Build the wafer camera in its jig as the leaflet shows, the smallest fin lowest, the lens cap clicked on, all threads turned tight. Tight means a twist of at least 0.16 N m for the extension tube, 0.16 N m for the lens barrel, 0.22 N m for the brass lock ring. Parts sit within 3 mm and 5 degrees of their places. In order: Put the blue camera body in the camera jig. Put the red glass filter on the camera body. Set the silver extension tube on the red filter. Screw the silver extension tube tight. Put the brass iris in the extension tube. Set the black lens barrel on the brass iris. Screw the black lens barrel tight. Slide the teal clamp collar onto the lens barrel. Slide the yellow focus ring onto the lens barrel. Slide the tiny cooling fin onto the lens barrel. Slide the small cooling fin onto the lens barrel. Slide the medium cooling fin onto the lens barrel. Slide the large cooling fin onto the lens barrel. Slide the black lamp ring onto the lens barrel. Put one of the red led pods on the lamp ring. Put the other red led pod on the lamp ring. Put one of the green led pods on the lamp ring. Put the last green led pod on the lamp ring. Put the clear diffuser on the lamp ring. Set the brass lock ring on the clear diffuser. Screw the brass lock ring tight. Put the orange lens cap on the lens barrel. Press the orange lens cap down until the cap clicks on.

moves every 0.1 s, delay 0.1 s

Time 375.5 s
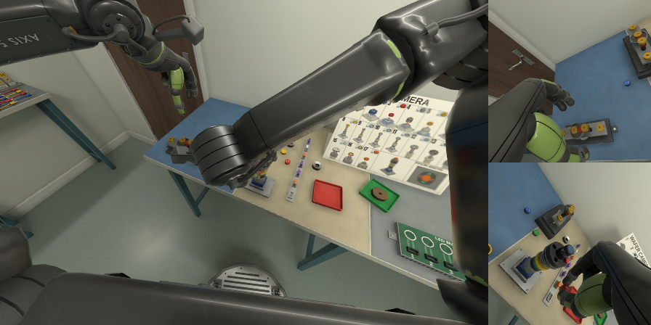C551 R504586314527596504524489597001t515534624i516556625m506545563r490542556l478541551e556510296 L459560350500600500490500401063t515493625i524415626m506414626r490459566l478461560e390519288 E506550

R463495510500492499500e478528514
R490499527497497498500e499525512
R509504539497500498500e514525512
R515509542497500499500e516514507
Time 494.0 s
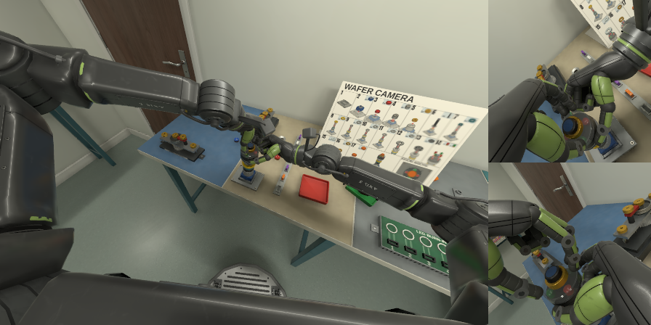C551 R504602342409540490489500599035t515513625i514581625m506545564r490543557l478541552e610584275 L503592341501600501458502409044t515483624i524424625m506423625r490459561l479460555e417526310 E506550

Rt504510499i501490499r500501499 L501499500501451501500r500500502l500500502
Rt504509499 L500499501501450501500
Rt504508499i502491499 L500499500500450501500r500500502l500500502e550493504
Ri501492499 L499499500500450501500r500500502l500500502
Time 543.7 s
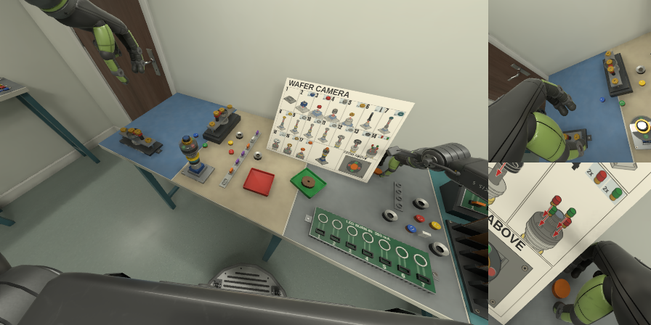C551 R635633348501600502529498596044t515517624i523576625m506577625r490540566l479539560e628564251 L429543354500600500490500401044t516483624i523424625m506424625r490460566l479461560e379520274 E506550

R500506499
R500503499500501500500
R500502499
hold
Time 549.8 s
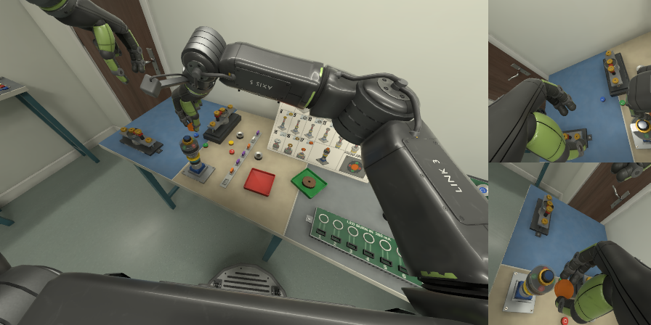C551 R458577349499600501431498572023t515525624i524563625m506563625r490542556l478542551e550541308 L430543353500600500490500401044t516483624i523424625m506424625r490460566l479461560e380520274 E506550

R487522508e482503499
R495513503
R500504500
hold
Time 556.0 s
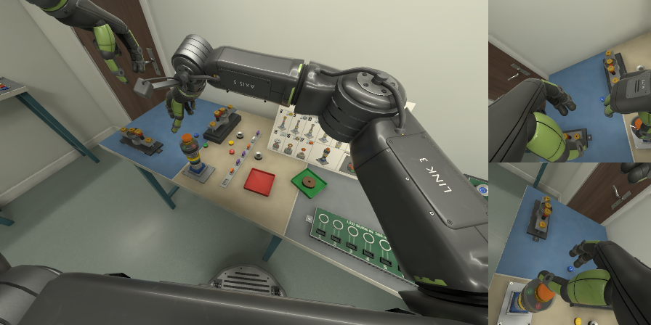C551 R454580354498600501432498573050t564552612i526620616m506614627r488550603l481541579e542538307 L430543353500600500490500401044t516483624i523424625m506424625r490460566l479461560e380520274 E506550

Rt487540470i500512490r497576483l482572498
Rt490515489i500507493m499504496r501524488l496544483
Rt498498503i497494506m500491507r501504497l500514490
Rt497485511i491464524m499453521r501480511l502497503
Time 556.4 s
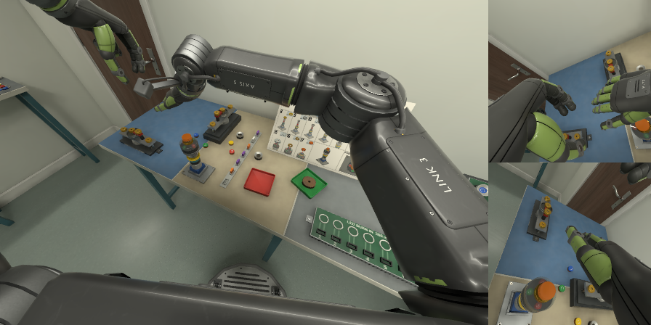C551 R454580354498600501432498573029t561601575i526641600m504649606r483637605l459618590e542538307 L430543353500600500490500401044t516483624i523424625m506424625r490460566l479461560e380520274 E506550

Rt487472514i491430527m500411502r504432510l507459516
Rt475460507i495425516m502412468r506408476l516426496
Rt467458495i500445501m503445453r506430451l516431467
Rt476470492i501476496r503472454l505462460
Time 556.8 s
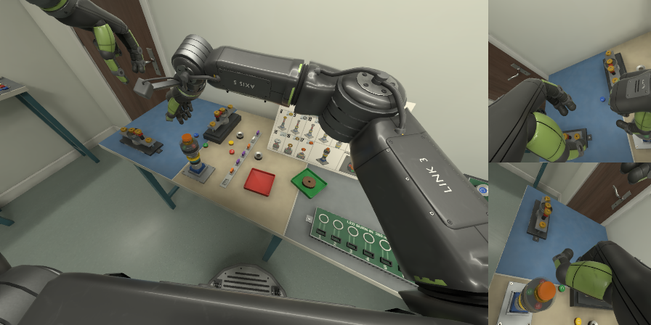C551 R454580354498600501432498573000t536561587i517557627m506547590r489544588l472546588e542538307 L430543353500600500490500401044t516483624i523424625m506424625r490460566l479461560e380520274 E506550

Rt487484496i500491497l505492473
Rt495496497i500496499m500499494r500499494l504500493
R501499498501500501500t498498499m500500495r500500498l501501496
R500503496504500503500
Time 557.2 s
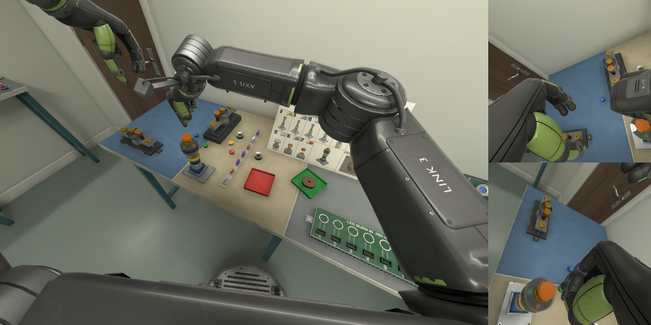C551 R454580354498600502432498573000t523545582i517548625m506544577r490540567l478538562e542538307 L430543353500600500490500401044t516483624i523424625m506424625r490460566l479461560e380520274 E506550

R499508493506500505500t499500499
R499510492507500507500t498500499
R500509492506500507500
R500509494504500504500
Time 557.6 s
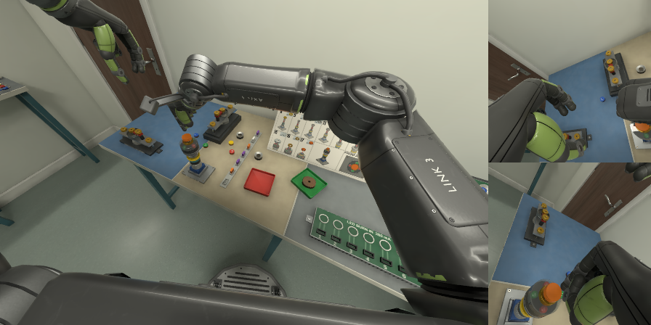C551 R452583352490599510433486572000t521544581i517548625m506544574r490540567l478539560e547539307 L430543353500600500490500401044t516483624i523424625m506424625r490460566l479461560e380520274 E506550

R500509497
R500507499
R501505498
R501503498
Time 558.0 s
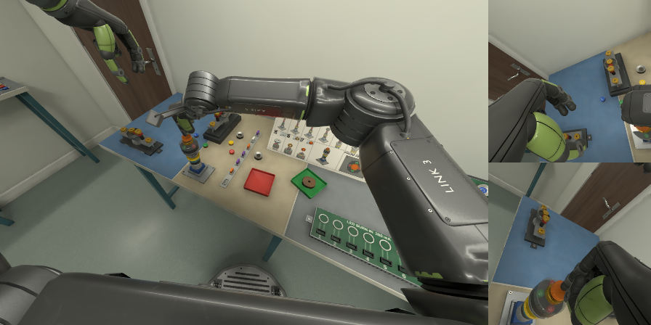C551 R452587351488599513433483572000t521544581i517548625m506544574r490540567l478539560e549542308 L430543353500600500490500401044t516483624i523424625m506424625r490460566l479461560e380520274 E506550

R501503499
R501505499
R502507499
R502508499
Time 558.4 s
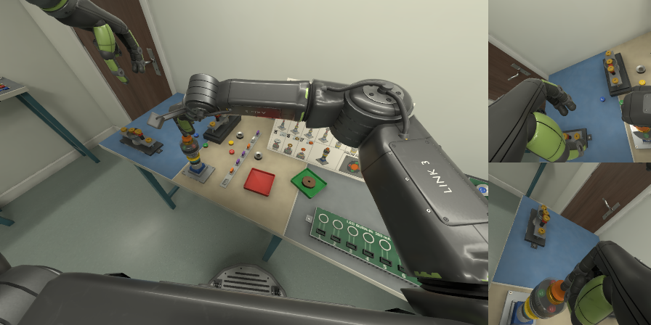C551 R452588352488598513433482572000t521544581i517548624m506544574r490540567l478539560e549542308 L430543353500600500490500401044t516483624i523424625m506424625r490460566l479461560e380520274 E506550

R502510499
R502512499
R502513499
R502514499
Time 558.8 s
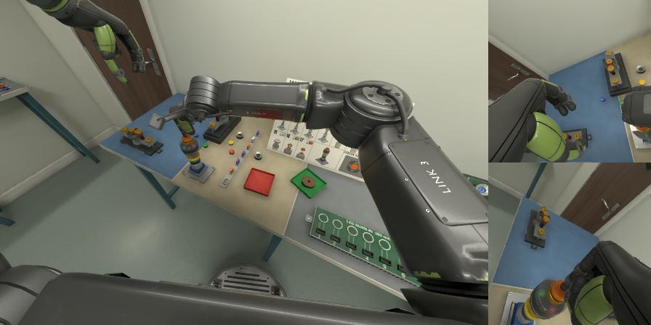C551 R452588352487598514433481572000t521544580i517547624m506544574r490540567l478539560e549543309 L430543354500600500490500401044t516483624i523424625m506424625r490460566l479461560e380520275 E506550

hold
hold
R502505499i500502501
R502496499
R503488500
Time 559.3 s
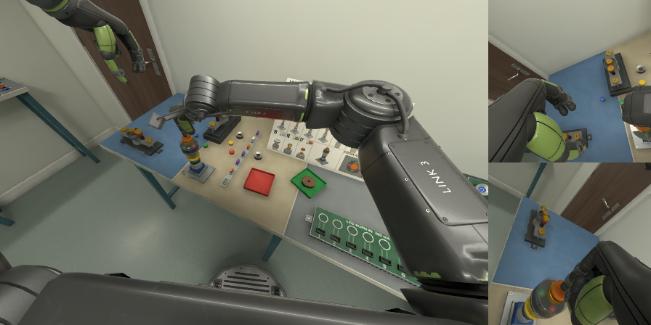C551 R452587352488598513433482572000t521544580i517548625m506544574r490540567l478539560e548542308 L429543354500600500490500401044t516483624i523424625m506424625r490460566l479461560e380520275 E506550

R504480502
R509472504i500499500
R512468506
R508477505
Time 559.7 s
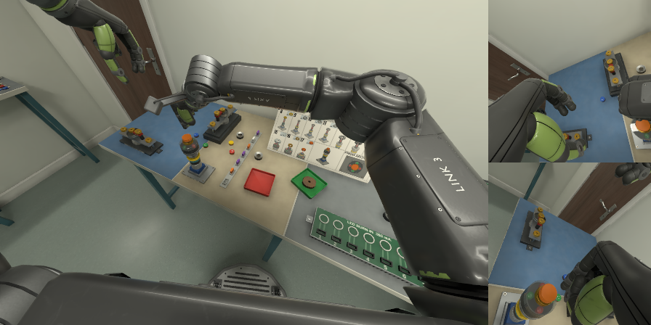C551 R455577354488598513433483572000t521544580i517548625m506544574r490540567l478539560e551537307 L430543353500600500490500401044t516483624i523424625m506424625r490460566l479461560e380520274 E506550

hold
hold
hold
R508496495
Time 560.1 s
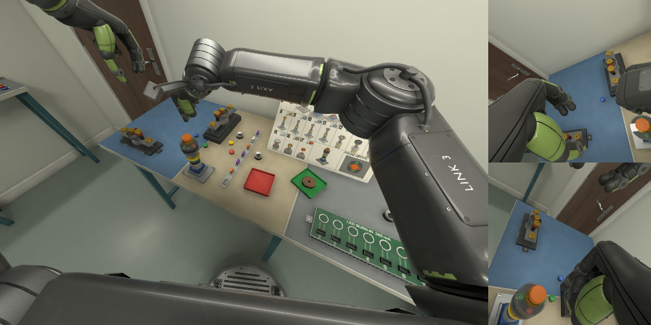C551 R455575354488599513433483572000t521544580i518547624m506544574r490540567l478539560e550536307 L430543353500600500490500401044t516483624i523424625m506424625r490460566l479461560e380520274 E506550

R517492490
R527487485
R534484482
R536483481
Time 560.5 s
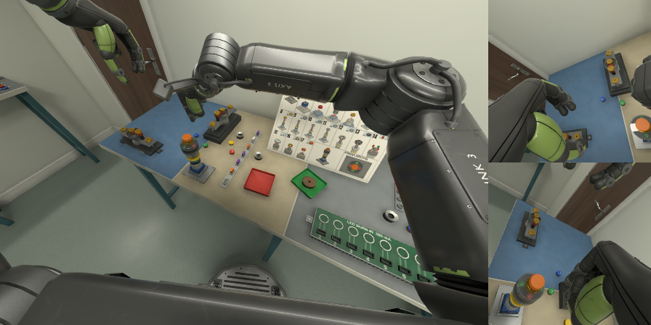C551 R465571349488598513433482572000t521544580i518547624m506544574r490540567l478539560e562533306 L430543353500600500490500401044t516483624i523424625m506424625r490460566l479461560e380520274 E506550

R534484481
R527487485
R518492489
R509496494
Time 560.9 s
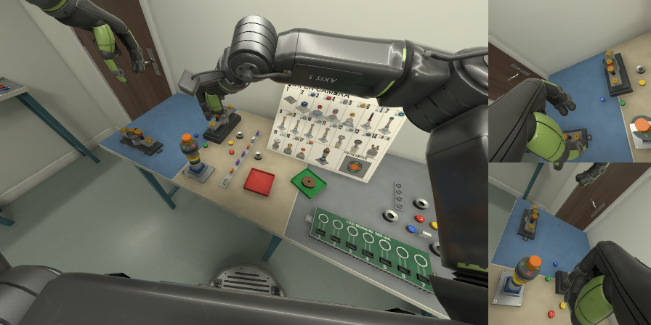C551 R476566343488598513433482572000t521544580i518547624m506544574r490540567l478539560e573530303 L429543353500600500490500401044t516483624i523424625m506424625r490460566l479461560e380520274 E506550

hold
R501498499
hold
hold
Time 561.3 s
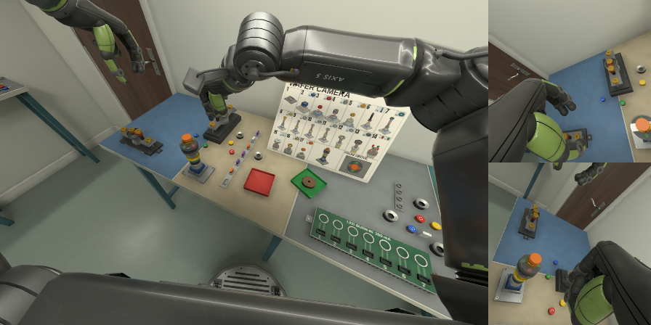C551 R477565343488598513433483572000t521544580i518547624m506544574r490540567l478539560e574530302 L429543353500600500490500401044t516483624i523424625m506424625r490460566l479461560e380520274 E506550

hold
Rt500501502i499504501m500500501
Rt500499516i499518504m499501511
Rt497482538i500537505m498513534
Rt495453540i504549501m499543547l501500500
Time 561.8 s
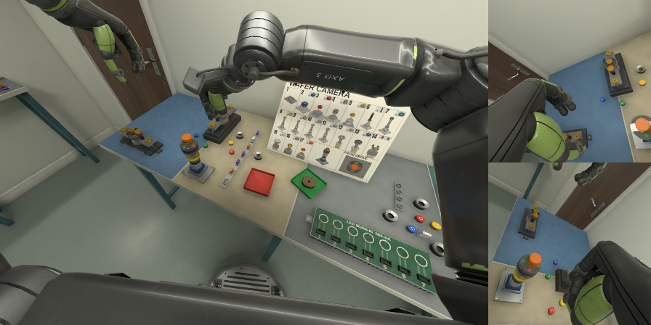C551 R477565343488598513433483572000t520542599i517562628m505545589r490540567l478539560e574530302 L430543353500600500490500401044t516483624i523424625m506424625r490460566l479461560e380520274 E506550

Rt496450525i505538498m501557537
Rt498463506i506522497m502548516
Rt499483498i504513496m502525501
Rt499493498
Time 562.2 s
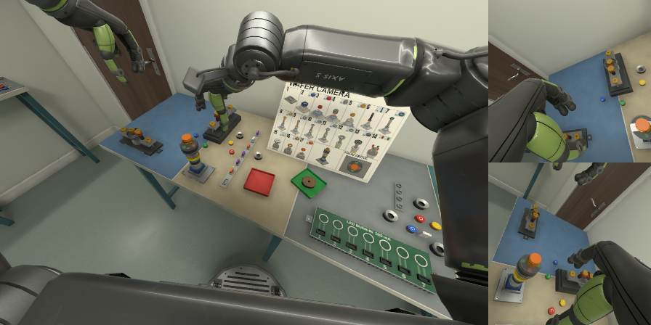C551 R477565343488598513433483572093t516493624i522599626m506601626r490540567l478539560e574530302 L430543353500600500490500401044t516483624i523424625m506424625r490460566l479461560e380520274 E506550

hold
Rt500498500i500501500m500501500
hold
hold
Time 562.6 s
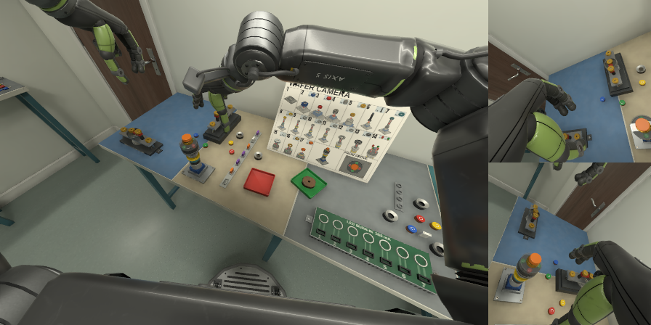C551 R477565343488598513433483572096t515488623i524606624m507606625r490540567l478539560e574530302 L430543353500600500490500401044t516483624i523424625m506424625r490460566l479461560e380520274 E506550

hold
hold
hold
hold
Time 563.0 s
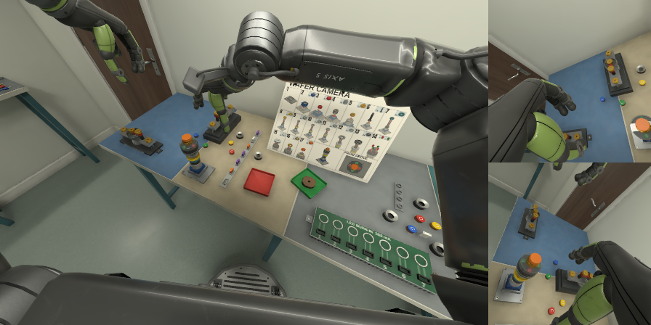C551 R477565343488598513433483572096t515488623i524606624m507606625r490540567l478539560e574530302 L430543353500600500490500401044t516483624i523424625m506424625r490460566l479461560e380520274 E506550

hold
hold
hold
hold
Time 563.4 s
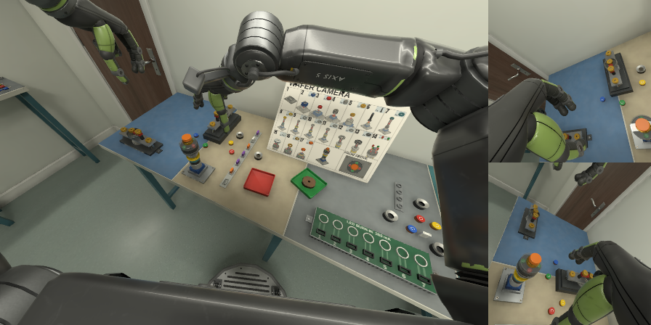C551 R477565343488598513433483572096t515488623i524606624m507606625r490540567l478539560e574530302 L430543353500600500490500401044t516483624i523424625m506424625r490460566l479461560e380520274 E506550

done
